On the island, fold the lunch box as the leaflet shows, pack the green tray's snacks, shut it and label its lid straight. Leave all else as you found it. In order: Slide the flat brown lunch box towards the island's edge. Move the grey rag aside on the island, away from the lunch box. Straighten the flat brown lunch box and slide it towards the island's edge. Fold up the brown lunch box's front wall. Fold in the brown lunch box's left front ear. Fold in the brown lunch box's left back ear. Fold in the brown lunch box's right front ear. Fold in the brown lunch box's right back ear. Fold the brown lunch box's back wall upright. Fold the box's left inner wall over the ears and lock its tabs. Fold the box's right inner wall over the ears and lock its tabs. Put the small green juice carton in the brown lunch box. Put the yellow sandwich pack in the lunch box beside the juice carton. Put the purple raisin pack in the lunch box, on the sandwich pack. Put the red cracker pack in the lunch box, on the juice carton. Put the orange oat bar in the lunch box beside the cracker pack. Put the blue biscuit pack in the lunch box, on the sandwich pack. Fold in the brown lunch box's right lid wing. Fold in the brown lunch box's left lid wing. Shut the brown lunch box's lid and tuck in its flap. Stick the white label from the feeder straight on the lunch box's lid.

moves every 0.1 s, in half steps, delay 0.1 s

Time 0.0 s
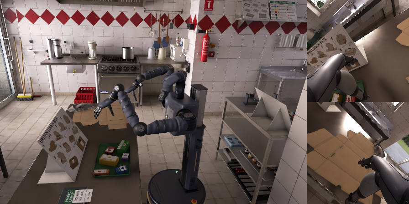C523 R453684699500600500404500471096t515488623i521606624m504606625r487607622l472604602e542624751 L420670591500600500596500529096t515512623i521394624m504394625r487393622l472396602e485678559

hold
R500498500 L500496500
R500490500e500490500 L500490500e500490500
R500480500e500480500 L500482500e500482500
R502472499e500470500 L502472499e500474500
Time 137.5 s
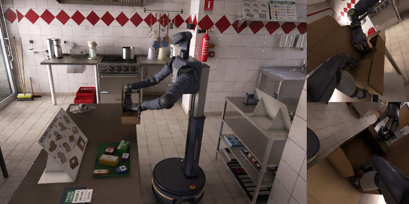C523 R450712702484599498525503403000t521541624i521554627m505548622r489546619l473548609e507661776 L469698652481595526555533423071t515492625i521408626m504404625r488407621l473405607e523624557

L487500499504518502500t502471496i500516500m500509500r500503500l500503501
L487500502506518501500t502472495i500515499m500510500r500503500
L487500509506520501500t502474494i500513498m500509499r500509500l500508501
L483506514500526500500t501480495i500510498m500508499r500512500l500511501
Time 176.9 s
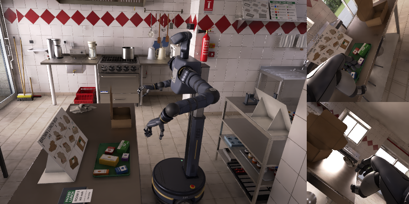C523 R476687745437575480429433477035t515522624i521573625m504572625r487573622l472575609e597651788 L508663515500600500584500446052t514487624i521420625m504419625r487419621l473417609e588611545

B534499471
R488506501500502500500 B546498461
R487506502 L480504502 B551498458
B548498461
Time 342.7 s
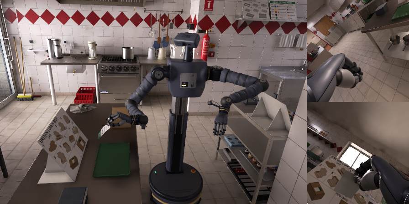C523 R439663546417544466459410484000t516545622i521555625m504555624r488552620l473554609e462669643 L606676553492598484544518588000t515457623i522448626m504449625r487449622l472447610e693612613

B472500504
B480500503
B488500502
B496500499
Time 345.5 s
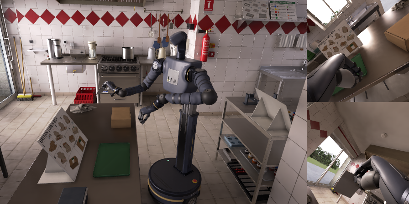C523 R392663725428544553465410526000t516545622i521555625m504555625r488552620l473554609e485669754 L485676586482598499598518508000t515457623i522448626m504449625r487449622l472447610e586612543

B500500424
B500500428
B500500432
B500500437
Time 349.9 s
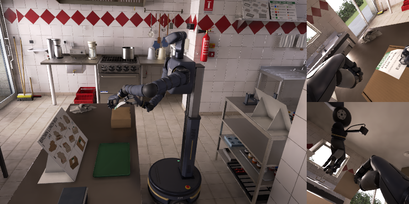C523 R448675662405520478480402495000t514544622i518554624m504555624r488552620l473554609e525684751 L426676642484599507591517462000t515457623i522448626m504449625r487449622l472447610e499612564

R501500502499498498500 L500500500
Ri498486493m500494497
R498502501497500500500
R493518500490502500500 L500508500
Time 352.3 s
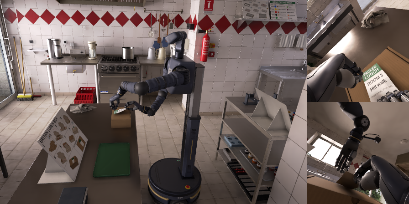C523 R450689663406531483467406510000t515544623i519554624m504554625r488552620l473553609e531686744 L429684656513599502599487502000t515457623i522448626m504449625r487449622l472447610e483615585

R506518501503500476500 L504532527497480485500
R506514501502500479500 L504538517498488490500
R503506498 L502536506
L500530500
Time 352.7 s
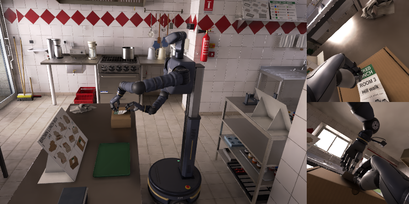C523 R451692663412544483455411508000t516544623i522553624m504555625r488553621l473553609e534687745 L430691660521598502597479513000t515457623i522448626m504449625r487449622l472447610e480619592

L499524498
L499514498
hold
L503506500
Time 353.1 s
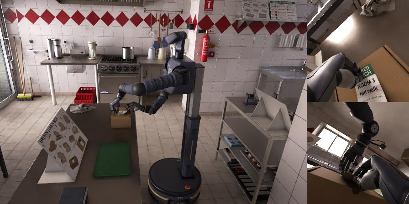C523 R451692663412544483455411508000t516544623i522553624m504555625r488552620l473553609e534687744 L430694660520598502597480513000t514458624i521449625m504449625r487449622l472447610e481620592

Lt500497499i500501500
hold
L503502500
L503494500
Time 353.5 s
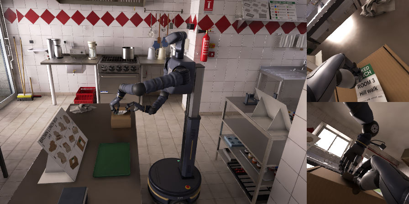C523 R451692663411543483455411508000t516544623i522553624m504555625r488552620l473553609e534687744 L430694660520598502597480513000t514458624i522449626m504449625r487449622l472447610e480620592

L500484500
L500476500i500501499
R498500501500496500500 L500478500e497482500
R498500501500492500500
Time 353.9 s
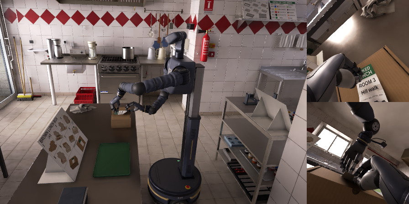C523 R451692663412544482455411508000t516544623i522553624m504555625r488552620l473553609e534686745 L430690660520598502597480513000t514457623i522448626m504449625r487449622l472447610e480618592

R497498502500490500500
R497498502500488500500
R497500502500490500500 L502500499
hold
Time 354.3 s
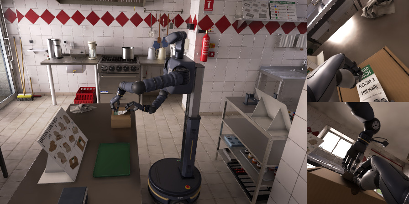C523 R451692663413544476454411504000t516544623i522553624m504554625r488552620l473553609e532685749 L430690660520598502597479513000t514457623i522448625m504449625r487449622l472447610e480617592

Lt501497499i499502499
L500500500
Rt502520491i498485493
L498506501
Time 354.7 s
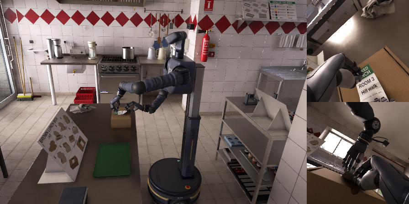C523 R451692663413544475454411504000t516544623i521553624m504554625r488552620l473553609e532685750 L430690660520598502597480513000t514457623i521447625m504449625r487449622l472447610e480617592

L500518500
L500524500
L500522500
L500514500
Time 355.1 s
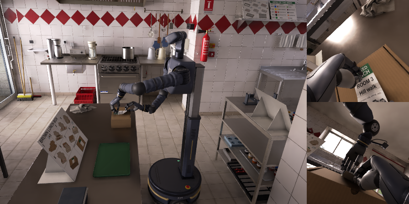C523 R451692663413544475454411504000t515544623i520554624m504555625r488552620l473553609e532685750 L430694660520598502597479513000t514457623i521448625m504449625r487449622l472447610e480620592

Li500503500
Li500502500
hold
hold
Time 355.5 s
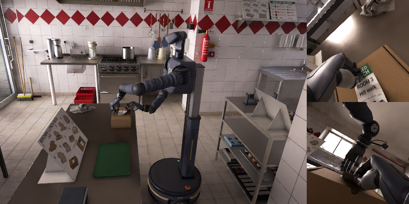C523 R451692663413544476454411504000t515544623i520553624m504555625r488552620l473553609e532685750 L430694660520598502597480513000t514458623i521449625m504449625r487449622l472447610e480620592

R498498501t502510496i500492497m500496498 Lt501497499
R497496500t500499500i500499500m500499500
R496494501t500498500i500501500m500501500r500502500l500502500
R496494501t500499500r500501500l500501500
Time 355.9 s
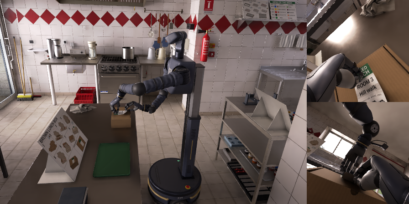C523 R450692663413544476454411504000t515542623i520554625m504556625r488553620l473553609e532685750 L430694660520598502597480513000t514458624i521449625m504449625r487449622l472447610e480620592

R496494501t500499500i500502500m500502500r500502500l500502500 Li500501500
R498494501t500498500i500503500m500503500r500503500l500503500 Li501500500
R511496502t500492500i500506500m500505500r500507501l500508500
R524500503t500490501i500504500l500506500 Lt500497499
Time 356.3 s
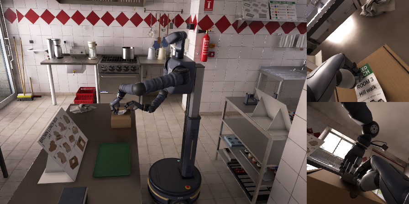C523 R451690663413544476454411504005t515539623i520558624m504559625r488557620l473558609e532685750 L430694660520598502597480513000t514458624i522450625m504449625r487449622l472447610e481620592

R531500505t500491501i501503501r500505501l499507500
R531498510t500497501 Li500499500
R525488529
R517480549500500497500t500499500i500503500m500503500r500503500l500503500e511488554
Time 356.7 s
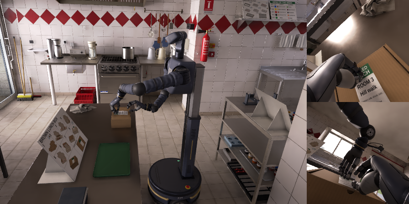C523 R457689667413544476454411504015t515531624i521561625m504561625r488562621l472564609e536685754 L430694660520598503597480513000t514458623i522449625m504449625r487449622l472447610e480620592

R506484554504498492500t500498500
R499492547509494484500t500496500i500504500m500504500r500504500l500503500
R494500533512492482500i500503500m500503500r500503500l500503500
R492506523512492482500t500496500i500504500m500504500r500504500l500504500
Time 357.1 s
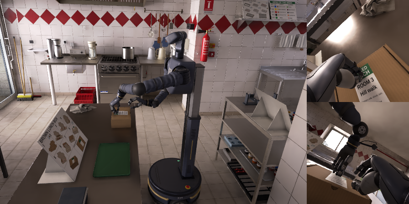C523 R458688676419553475446416497022t515528624i521565625m504566625r488566621l473568609e538681766 L430694660520598502597480513000t514458623i522449625m504449625r487449622l472447610e480620592

R490510517511494480500t500496500i500504500m500504500r500504500l500504500
R489510515512494479500t500496500i500504500l500504500
R490510514512492479500t500496500i500504500m501504500r500504500l500504500
R489510515512492482500t500496500i500504500r500504500l500504500
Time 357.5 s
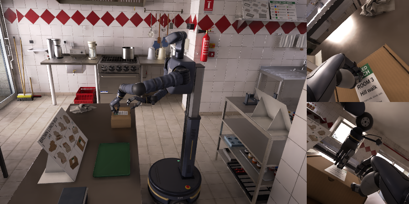C523 R456690680429567477434426487032t515524624i521570625m504570625r488571621l473573609e536679770 L430694660520598502597480513000t514458623i522449625m504449625r487449622l472447610e480620592

R490512514512492482500t500495500i500504500m500504500r500504500l500504500
R490512514512492479500i500503500m500504500r500503500l500503500
R488512514512494479500t500496500i500504500m500505500r500504500l500504500
R488516514512494482500t500496500r500504500
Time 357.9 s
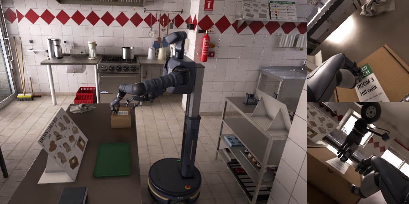C523 R454693683441578480425438477042t515519624i521575625m504576625r488575622l473578609e530676775 L430694660520598502597480513000t514458623i522449625m504449625r487449622l472447610e480620592

R492524510508494487500i500503500l500503500
R496530505504498492500l500501500
R498532501502500496500e497498502 Lt501498499
R500528500
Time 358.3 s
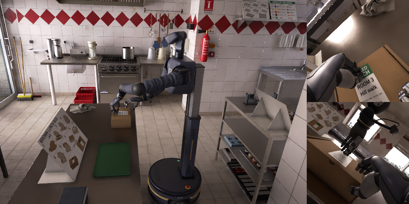C523 R453700684447583482422444472047t515516624i521578625m504577625r488578621l473580609e528675776 L430694660520598502597480513000t514458623i522449625m504449625r487449622l472447610e481620592

R498518501
hold
Rm500499501
Ri500499500
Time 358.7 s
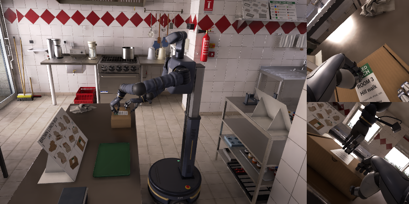C523 R453701684446582481423443472048t515516624i521579625m504579624r488578621l473580609e528675776 L430694660520598502597480513000t514458623i522449625m504449625r487449622l472447610e481620592

Rm500498501 L500504500
L507494500
Rm500498502 L518484502
Ri500498500 L537486504
Rm500497502 L551496506t500497500
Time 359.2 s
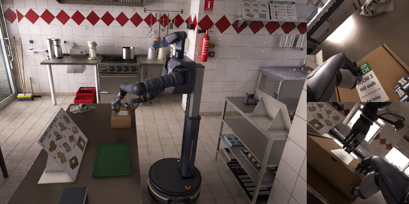C523 R453700684446582481423443472048t515516624i521578625m504579625r488578621l473580609e528675776 L435692661520598502597480513000t514458623i522448625m504449625r487449622l472447610e481619590

Ri500499500 L538512505i499502500
Ri500501500 L517520503e502506499
R497512500i500501500m500497500 L503518500t501497499m500500499e500504503
Rm500496500 L500506500e498496501
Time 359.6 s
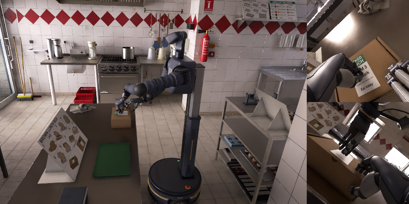C523 R453700684446582481423443473047t515516624i521578625m504579626r488578621l473580609e528675776 L440694662520598502597480513000t514457624i521449626m504449625r487449622l472447610e482621590

L504494499e499492498
Rm500496500 L510488500
L521486502i500502499
L535492505
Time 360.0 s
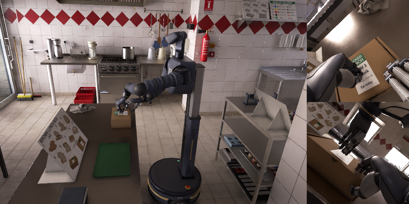C523 R453700684446582481423443472048t515516624i521578625m504579626r488578621l473580609e528675776 L442693662520598502597480513000t514457623i522448626m504448625r487449622l472447610e482619589

Rm500496500 L542498507
L541506506t501498499
L525514504
L508518501
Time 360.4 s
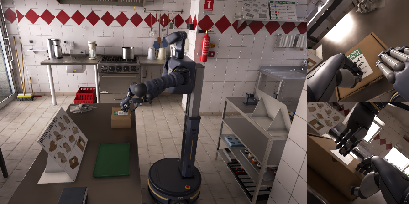C523 R453700684446582481423443472048t515516624i521578625m504579626r488578621l473580609e528675776 L451693663520598502597480513000t514457623i522448626m504448625r487449622l472447610e483621588

Rm500495499 L500514500
L497506502
L494500523
Rm501495500 L491498540
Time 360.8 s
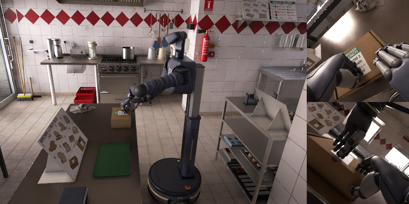C523 R453700684446582481423443472048t515516624i521578625m503579625r488578621l473580609e528675776 L451695665520598502597480513000t514457623i522448626m504448625r487449622l472447610e482622590

R500510503 L474498533e486496532
Rm501494500 L454498510e491490519
L443500496e494490512
L443500491
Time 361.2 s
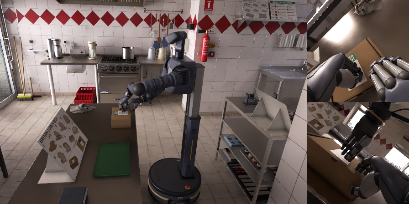C523 R453700685446582481423443472048t515516624i521578625m504579625r488578621l473580609e528675776 L443694669521598502597479513000t514457623i522448626m504448625r487449622l472447610e480621595

L445500492
L445500495
Rm500493500 L447502491
L450500484
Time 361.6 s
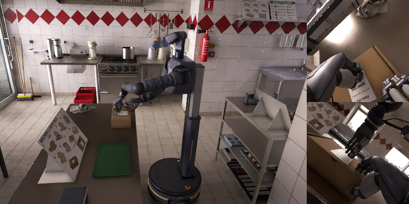C523 R453700685446582481423443472048t515516624i521578625m504579625r488578621l473580609e528675776 L433694667521598502597479513000t514457623i522448626m504448625r487449622l472447610e479621597

L471502469
L494502453
L507502444e517492451
L512502448e518492453
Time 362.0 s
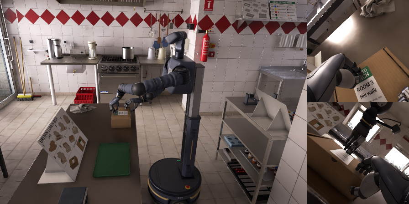C523 R453700684446582481423443472047t515516624i521578625m504578626r488578621l473580609e528675776 L429694658520598502597480513000t514457623i522448626m504448625r487449622l472447610e481620591

L527502469e515494465
Rm500493499 L543502492e512498475
Rm500493499 L551502503e509500481
L553502507e509502484
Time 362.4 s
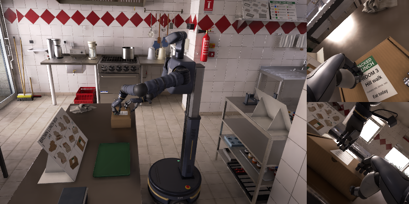C523 R453700684446582481423443472047t515516624i521578625m504578625r488578621l473580609e528675776 L437694654520598502597480513000t514457623i522448626m504448625r487449622l472447610e484620585

L553500507i499502499e508504487
L553500507e506502491
L552498508e504500492
L546492507
